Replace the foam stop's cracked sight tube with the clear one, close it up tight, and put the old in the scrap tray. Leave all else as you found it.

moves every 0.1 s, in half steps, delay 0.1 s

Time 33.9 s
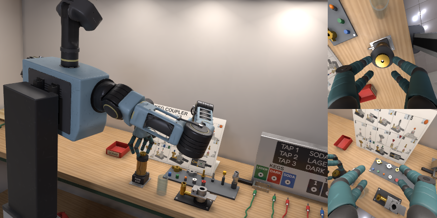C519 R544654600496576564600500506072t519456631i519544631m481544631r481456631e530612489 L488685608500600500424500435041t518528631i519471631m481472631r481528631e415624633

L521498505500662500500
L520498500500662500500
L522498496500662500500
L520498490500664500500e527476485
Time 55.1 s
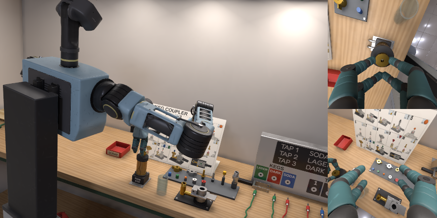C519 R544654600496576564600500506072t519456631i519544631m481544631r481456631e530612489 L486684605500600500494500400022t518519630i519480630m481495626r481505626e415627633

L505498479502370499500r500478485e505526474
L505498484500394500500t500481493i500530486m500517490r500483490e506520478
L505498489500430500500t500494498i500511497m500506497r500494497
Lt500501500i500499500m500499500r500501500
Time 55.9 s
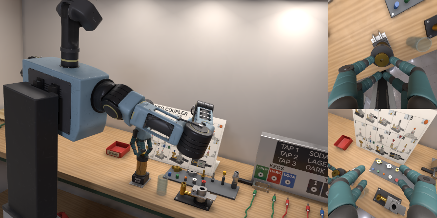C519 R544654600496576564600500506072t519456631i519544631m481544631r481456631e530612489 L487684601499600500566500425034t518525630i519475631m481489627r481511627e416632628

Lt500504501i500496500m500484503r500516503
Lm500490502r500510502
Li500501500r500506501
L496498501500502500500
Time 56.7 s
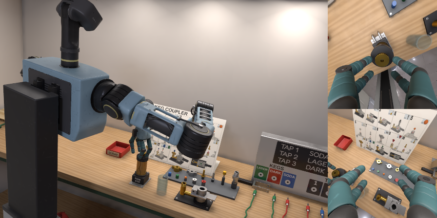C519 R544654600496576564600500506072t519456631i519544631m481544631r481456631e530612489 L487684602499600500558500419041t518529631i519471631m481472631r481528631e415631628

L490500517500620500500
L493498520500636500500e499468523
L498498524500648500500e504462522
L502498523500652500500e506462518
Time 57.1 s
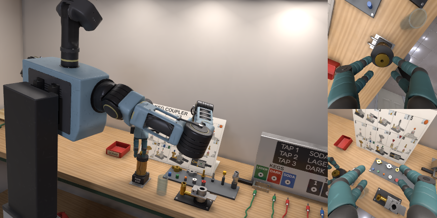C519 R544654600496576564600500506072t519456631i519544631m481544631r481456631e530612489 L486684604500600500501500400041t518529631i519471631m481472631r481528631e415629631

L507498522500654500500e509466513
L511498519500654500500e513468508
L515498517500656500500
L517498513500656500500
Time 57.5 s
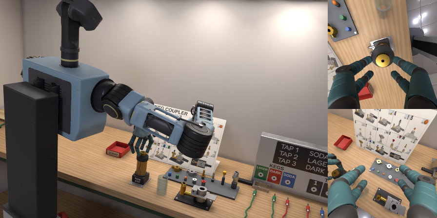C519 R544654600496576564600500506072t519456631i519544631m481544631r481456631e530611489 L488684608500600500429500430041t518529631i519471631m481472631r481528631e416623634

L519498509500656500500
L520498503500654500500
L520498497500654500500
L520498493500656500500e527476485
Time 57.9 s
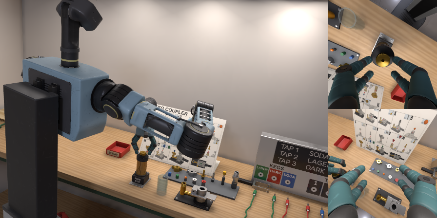C519 R544654600496576564600500506072t519456631i519544631m481544631r481456631e530612489 L491684609500600500400500504041t518529631i519471631m481472631r481528631e418620633

L519498489500656500500
L517498485500656500500
L511500482500654500500
L507500480500654500500
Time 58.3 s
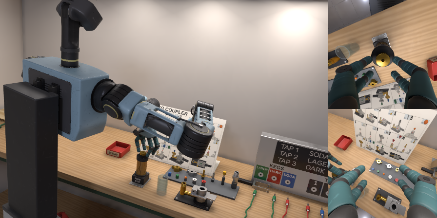C519 R544654600496576564600500506072t519456631i519544631m481544631r481456631e530612489 L494684607500600500434500575041t518529631i519471631m481472631r481528631e422616631

L502500476500652500500e516486488
L499498478500648500500t500494500i500505500m500505500r500494500
L497498480500630500500t500488500i500511500m500511500r500489500
L494498482500604500500t500494500i500506500m500505500r500495500
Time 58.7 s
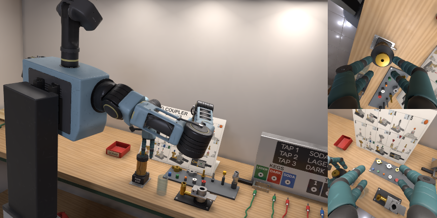C519 R544654600496576564600500506072t519456631i519544631m481544631r481456631e530612489 L495684604500600500507500600037t518526631i519473631m481473631r481526631e424615630

L495498489500568500500t500490497i500516495m500516495r500484495
L495498494500538500500t500478490i500534483m500534483r500467483
Lt500466479i500548465m500547465r500453464
Lt500465478i500549461m500539467r500461466
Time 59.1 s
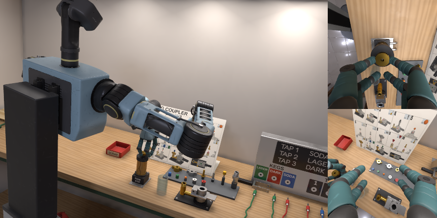C519 R544654600496576564600500506072t519456631i519544631m481544631r481456631e530612489 L495684602500600500543500590023t519519630i519480630m481494625r481505625e425614629

Lt500465479i500549462m500533473r500467472
Lt500467482i500548465m500531476r500469475
Lt500468482i500547466m500530477r500470476
Lt500469484i500546468m500529478r500471478
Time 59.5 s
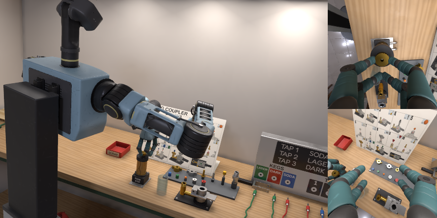C519 R544654600496576564600500506072t519456631i519544631m481544631r481456631e530611489 L495684603500600500545500589022t519518629i519480630m481495625r481505625e425614629

Lt500470485i500544470m500528479r500472479
Lt500471485i500544471m500527480r500473480
L494496499t500472486i500543473m500526482r500474481
Li500542473m500525482
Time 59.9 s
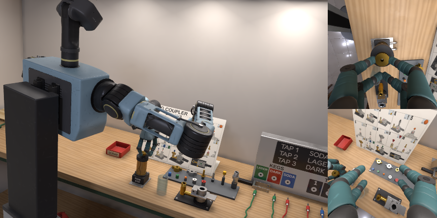C519 R544654600496576564600500506072t519456631i519544631m481544631r481456631e530611489 L495684602500600500545500590022t519518629i519480630m481495625r481505625e425614629

Li500542474r500475482
Lt500473487i500541475m500524483
Lr500475483
Lr500476483
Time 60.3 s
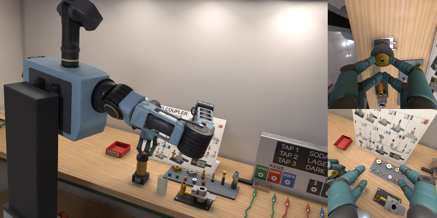C519 R544654600496576564600500506072t519456631i519544631m481544631r481456631e530611489 L495684602500600500545500590022t519519630i519480630m481495626r481505625e424614630

Li500540475
Li500540476m500523484
L496496501500490500500t500474488r500476484
L497496502500474500500
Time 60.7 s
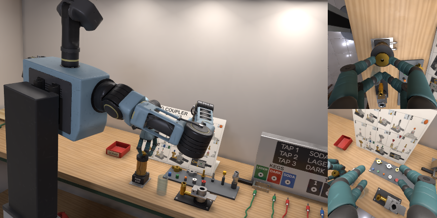C519 R544654600496576564600500506072t519456631i519544631m481544631r481456631e530611489 L495684602500600500544500590022t519519630i519480630m481495626r481505626e424614630

L498496507500448500500
L498496511500420500500
L497494517500392500500t500474488i500539477m500522485r500477484e498502501
L494494519500370500500e495504504
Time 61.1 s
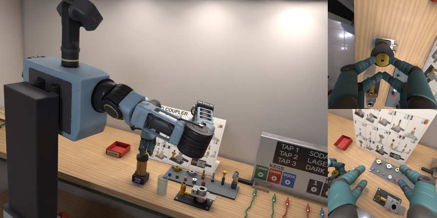C519 R544654600496576564600500506072t519456631i519544631m481544631r481456631e530611489 L495684604500600500518500598022t518519630i519481630m481495626r481505626e424615630

L491494522500358500500t500475489i500538478m500521486r500478485e495502506
L487494519500350500500
L483494517500348500500r500478486
L479494515500346500500i500537479m500521487r500479486
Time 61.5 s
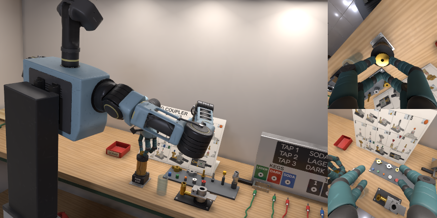C519 R544654600496576564600500506072t519456631i519544631m481544631r481456631e530611489 L495684607500600500448500585022t518519630i519481630m481495626r481505626e423615631

L475494511500344500500m500520487
L475494506500344500500t500476489i500536479e481514511
L474492502500344500500i500536480m500520488r500480487e483514510
L473492497500344500500e484514509
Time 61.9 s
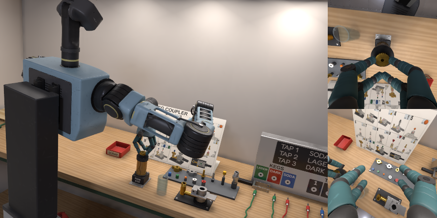C519 R544654600496576564600500507072t519456631i519544631m481544631r481456631e530611489 L492684609500600500402500521022t518519630i519481630m481495626r481505626e419618633

L474492492500344500500
L476492488500344500500t501477490i500535481m500519488r500481488
L478492484500346500500
L483492480499346498500
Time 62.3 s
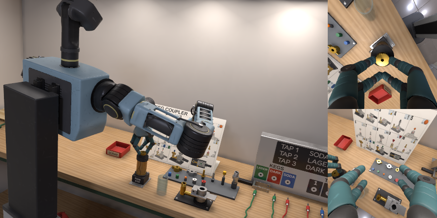C519 R544654600496576564600500506072t519456631i519544631m481544631r481456631e530611489 L488684608500600501418500443022t518519630i519481630m481495626r481505626e416621634

L486492478499346498500i500534481m500518488e493526490
L491492474499344498500t500478491m500518489r500482489e496524488
L494494475499346498500i500534482
L499498476500348500500m500517489
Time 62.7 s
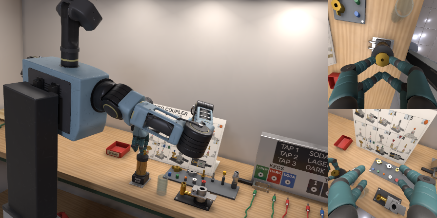C519 R544654600496576564600500506072t519456631i519544631m481544631r481456631e530611489 L486683605500600500484500401022t519519630i519481630m481495626r481505626e415625633

L502498479500362500500
L504498482500382500500
L502498486500414500500
L501498492502448499500
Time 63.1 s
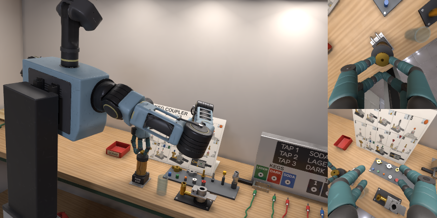C519 R544654600496576564600500506072t519456631i519544631m481544631r481456631e530612489 L487682602500600500552500415022t519519630i519481630m481495626r481505626e415630630

hold
Lt500479492i500533483m500516490r500483490
hold
hold
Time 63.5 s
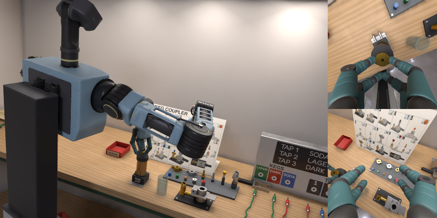C519 R544654600496576564600500506072t519456631i519544631m481544631r481456631e530612489 L487682601500600500565500424022t519519630i519480630m481495626r481505626e415631628

hold
Lt500480492i500532484m500515491r500484491
Li500531484r500485491
L497500500t500481493m500514492
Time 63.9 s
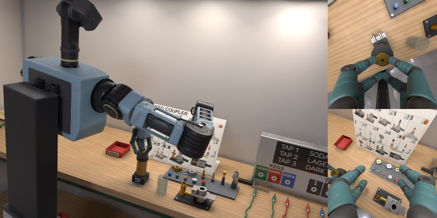C519 R544654600496576564600500506072t519456631i519544631m481544631r481456631e530612489 L487682601500600500565500424022t519519630i519480630m481495626r481505626e415631628

Li500530485r500485492
hold
hold
R472508503500496500500 L496472501t500482493i500529486m500513493r500486492e508484507
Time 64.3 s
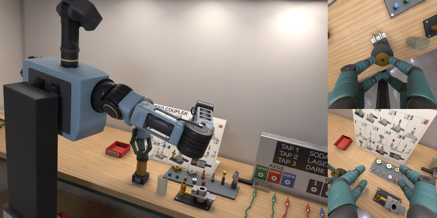C519 R544654600496576564600500506072t519456631i519544631m481544631r481456631e530612489 L487683601500600500565500424023t519519630i519480630m481495626r481505626e415631628

R443518507500492500500 L492446506500502500500
R408532513500486500500 L471432529505504496500m500512493r500487492
R383540516499482498500 L446438552511506495500i500528486
R367544518500480500500 L421460578517508493500
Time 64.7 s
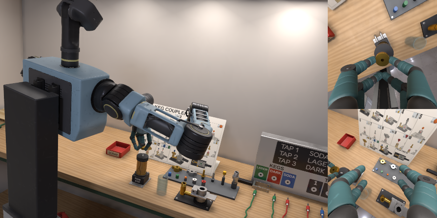C519 R536658601493577564599500511072t519456631i519544631m481544631r481456631e530613490 L486676603501600501565501424023t519519630i519481630m481495626r481505626e415629630

R357548518500478500500 L403484594520508493500
R354550518500478500500e494546529 L395502604521508492500e385492567
R354550518500476500500 L392512607523508491500e376490561
R359548517500478500500 L391514608524508492500e369484554
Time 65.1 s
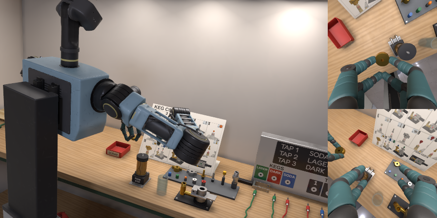C519 R515665604486577563598500522072t519456631i519544631m481544631r481456631e529619492 L472673618506599511562505421023t519519630i519480630m481494626r481505626e402628640

R364546518500478500500 L391516608524508492500e365482542
R385538515500482500500 L391516608524506492500e362478532
R407530511500486500500 L391516608524506492500e361470523
R440518507 L392514607524506492500
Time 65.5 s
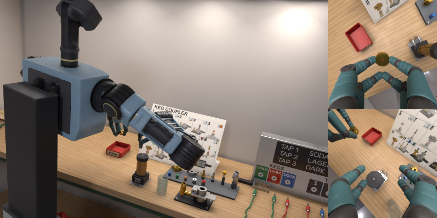C519 R495672607480577561595500532072t519456631i519544631m481544631r481456631e527628499 L457675635512597523559512420023t519519630i519480630m481494626r481505626e381626648

R467510502501494502500 L392514607522508493500
L394514605524508495500
L392514607525508494500
L392514607525506494500
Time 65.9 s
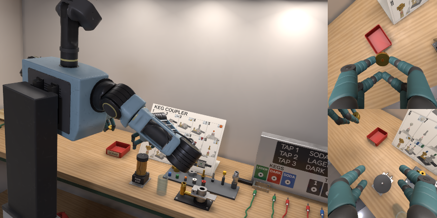C519 R490674607477577560594500535072t519456631i519544631m481544631r481456631e525631501 L441678651516593534557519420023t519519630i519480630m481494626r481505626e360621649

R499498498 L392516607525506494500
L395514604525506494500
L401514598524506495500
L414510583521506495500
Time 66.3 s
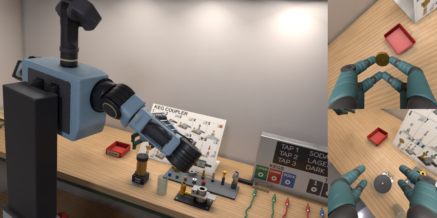C519 R489674607477576560594500535072t519456631i519544631m481544631r481456631e525631501 L425680668521587545555528421023t519519630i519480630m481494626r481505626e341614644

L433508564516504495500
L457504539
hold
hold
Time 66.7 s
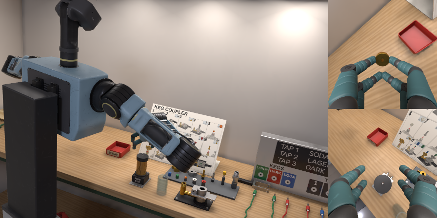C519 R489674607477576560594500535072t519456631i519544631m481544631r481456631e525631501 L415682678524582551554533422023t519519630i519480630m481494626r481505626e332608639

hold
hold
Li500529486m500513493
hold
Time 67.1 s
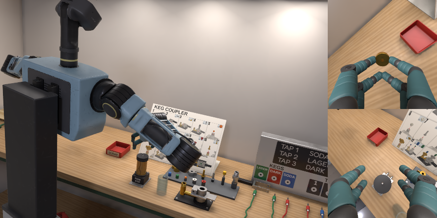C519 R490674607477576560594500535072t519456631i519544631m481544631r481456631e525631501 L414682679524582552554533422023t519519630i519480630m481494626r481505626e331608639

R500500497
R502500496 L502498496
hold
hold
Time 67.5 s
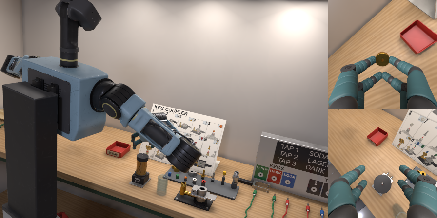C519 R490674607477577560594500535072t519456631i519544631m481544631r481456631e525631501 L415682679524582552554533422023t519519630i519481630m481494626r481505626e331608639

hold
hold
R498522497
R498542497
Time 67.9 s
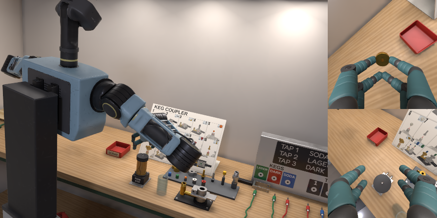C519 R490674607477576560594500535072t519456631i519544631m481544631r481456631e525631501 L415682679524582552554533422023t519519630i519481630m481494626r481505626e331608639

R498558497
R499558498t500505500i500494500m500494500r500506500
R498550497t500511500i500488500m500488500r500512500
R498538497t500511500i500488500m500488500r500512500
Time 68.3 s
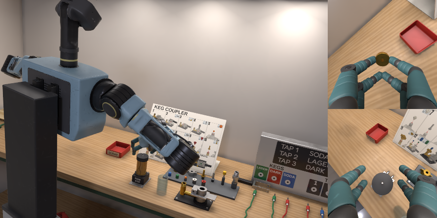C519 R490682607477576560594500535068t519458631i519542631m481542631r481458631e524633501 L415682679524582552554533422023t519519630i519481630m481494626r481505626e331608639

Rt500502500i500496500m500496500r500504500
R500512497t500508498i500488498m500488498r500512498
Rt500513497i500480495m500479495r500521495
Rt500517496i500475493m500473493r500526493
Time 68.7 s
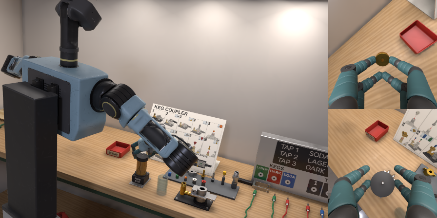C519 R489686607477576560594500535047t519468631i519530631m481533631r481467631e523635501 L415682679524582552554533422023t519519630i519481630m481494626r481505626e331608639

Rt500511498i500483495m500476494r500524494
Rt500492502i500513503m500498500r500502500
Rm500499501r500502501
Ri500518505m500498501
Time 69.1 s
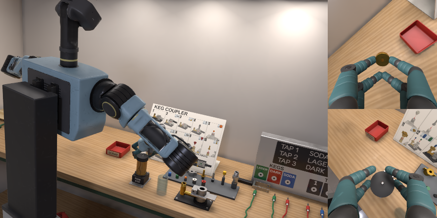C519 R490686607477576560594500535026t519476630i519518628m481533631r481467631e523635501 L415682679524582552554533422023t519519630i519481630m481494626r481505626e331608639

R499496498t500496501
R499472498m500496500r500504500
R497444500m500495500r500505500
R484414509
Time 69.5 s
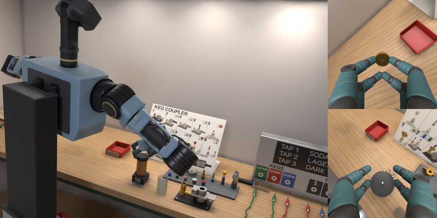C519 R490685607477577560594500535046t519469631i519531631m481534632r481466632e523635501 L415682679524582552554533422023t519519630i519481630m481494626r481505626e331608639

R467402522500498500500m500494499r500506499
R434420546500496500500
R409452565500494500500r500507499
R389486579500492500500m500493499 L499500498
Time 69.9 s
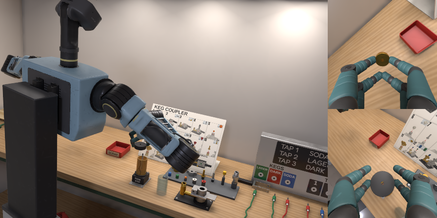C519 R484672611477577560593500536046t519469631i519531631m481533632r481467632e524634505 L415681679524582552554533422023t519519630i519481630m481494626r481505626e331608639

R381510585502492499500r500507499
R383530584502492499500r500508499
R385550580502492499500m500492499
R396572571502492499500m500492498
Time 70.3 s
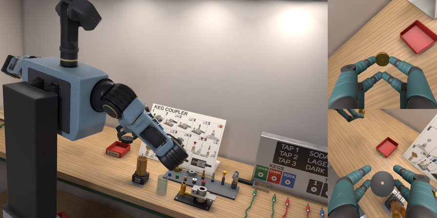C519 R467673624474577559592500540046t519469631i519531631m481533632r481467632e517643523 L415682679524582552554533422023t519519630i519481630m481494626r481505626e331608639

R406592561m500491498r500509498
R422612550501494502500
R438628538m500491498r500510498
R457638526m500490498
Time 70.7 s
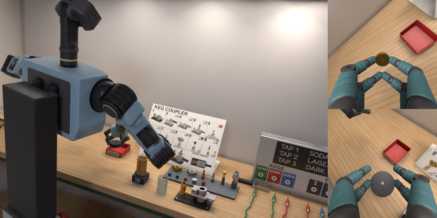C519 R453687635472577558590500543046t519469631i519531631m481533631r481467631e507649535 L415682679524582552554533422023t519519630i519481630m481494626r481505626e331608639

R473638515e444528511
R486626505502498499500r500510498
R493608498m500489499r500511498
R498582494
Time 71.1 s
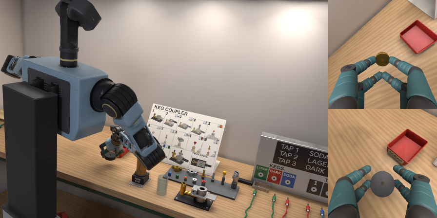C519 R448707638472577558590500544046t519469631i519531631m481533631r481467631e498653538 L415682679524582552554533422023t519519630i519481630m481494626r481505626e331608639

R501558494
R501534494m500488498r500512498
R502516496
Rm500487498
